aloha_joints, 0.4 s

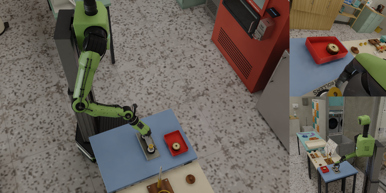R joints -27 31 98 -41 59, 326 -373 79, 6 8 -100, 82 -57 0, 21, tips 12 22 124, 17 73 125, 7 44 67, -10 41 59. Torso joints 903. Base. Camera 302 -1341 1882, 1 57 -82, 100 -2 0
[-0.473, 0.545, 1.710, -0.712, 1.029, 0.22, 0.012, 0.022, 0.124, 0.017, 0.073, 0.125, 0.007, 0.044, 0.067, -0.010, 0.041, 0.059, 0.903, 0.000, 0.000, 0.000]

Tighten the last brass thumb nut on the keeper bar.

[-0.483, 0.557, 1.728, -0.705, 0.984, 0.38, 0.015, 0.008, 0.124, 0.015, 0.085, 0.126, 0.007, 0.044, 0.073, -0.010, 0.040, 0.066, 0.903, 0.000, 0.000, 0.001]
